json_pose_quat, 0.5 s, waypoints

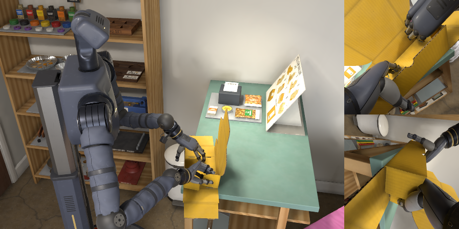R 486 -148 880, 85 -11 -52, 13 99 0, 0, tips 12 39 124, 22 51 126, 4 51 123, -12 50 121, -29 49 109. L 429 22 854, 4 -1 -100, -92 40 -4, 96, tips 15 12 123, 21 -106 124, 4 -106 125, -13 -106 122, -28 -103 103. Base. Camera 208 -1282 1951, 9 84 -54, 99 -12 -2
{"right": {"position": [0.486, -0.148, 0.880], "rotation": [0.489, 0.055, 0.870, -0.030], "gripper": 0.000, "thumb": [0.012, 0.039, 0.124], "index": [0.022, 0.051, 0.126], "middle": [0.004, 0.051, 0.123], "ring": [-0.012, 0.050, 0.121], "little": [-0.029, 0.049, 0.109]}, "left": {"position": [0.429, 0.022, 0.854], "rotation": [0.014, -0.549, 0.836, -0.016], "gripper": 0.096, "thumb": [0.015, 0.012, 0.123], "index": [0.021, -0.106, 0.124], "middle": [0.004, -0.106, 0.125], "ring": [-0.013, -0.106, 0.122], "little": [-0.028, -0.103, 0.103]}, "base": [0.000, 0.000, 0.000]}

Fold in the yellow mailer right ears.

{"right": {"position": [0.480, -0.149, 0.861], "rotation": [0.479, 0.054, 0.876, -0.024], "gripper": 0.001, "thumb": [0.020, 0.076, 0.103], "index": [0.018, 0.026, 0.114], "middle": [0.005, 0.043, 0.120], "ring": [-0.012, 0.048, 0.119], "little": [-0.027, 0.048, 0.109]}, "left": {"position": [0.428, 0.022, 0.844], "rotation": [0.004, -0.545, 0.838, -0.001], "thumb": [0.015, 0.011, 0.123], "index": [0.021, -0.107, 0.124], "middle": [0.006, -0.101, 0.127], "ring": [-0.012, -0.107, 0.122], "little": [-0.028, -0.105, 0.102]}, "base": [0.000, 0.000, 0.001]}
